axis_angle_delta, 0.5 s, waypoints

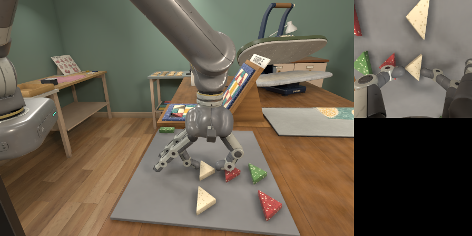R 564 -196 23, -1 1 -100, -90 43 2, 37, tips 0 -32 158, 30 125 157, 0 29 160, -30 125 157. Base. Camera 365 -609 340, 26 89 -36, 95 -30 -4

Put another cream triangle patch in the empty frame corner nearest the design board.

position: 0.0 0.0 0.0; rotation: 0.31 0.67 -0.68 0.1; gripper: 1.6; thumb: 0.0 0.4 0.0; index: 0.0 0.0 0.0; middle: 0.0 -0.6 0.0; ring: 0.0 0.0 0.0
base: 0.0 0.0 0.0
